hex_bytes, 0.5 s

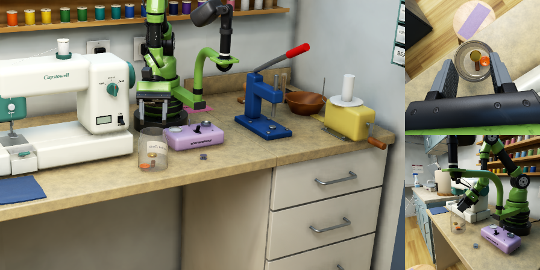R -112 639 1755, 3 74 -67, -100 0 -5, 50. Camera 781, 1 36 93, 100 -4 0

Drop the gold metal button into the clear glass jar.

8D17D77638308088070BC
